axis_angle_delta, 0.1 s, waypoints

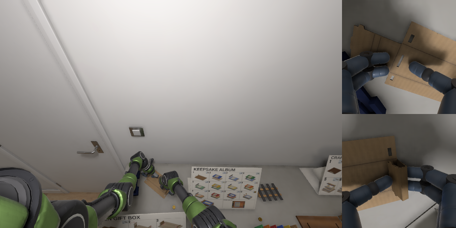R 435 97 8, -10 -22 -97, -39 -89 24, 17, tips 0 -18 128, 12 16 130, -12 16 130. L 506 264 4, 1 5 -100, -12 -99 -5, 28, tips 0 23 130, 12 -22 131, -12 -22 131. Base. Camera 114 18 1043, 72 15 -67, 20 -98 0

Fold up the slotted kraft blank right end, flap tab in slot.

right position: 0.0 0.0 -0.1; rotation: 0.98 -0.21 -0.05 0.4; gripper: 1.6; thumb: 0.0 -0.1 0.1; index: 0.0 0.0 -0.1; middle: 0.0 0.0 -0.1
left position: -0.2 0.0 -0.5; rotation: 0.90 0.31 0.31 0.5; gripper: 3.2; thumb: 0.0 0.4 0.3; index: 0.0 0.0 0.0; middle: 0.0 0.0 0.0
base: 0.0 0.0 0.0
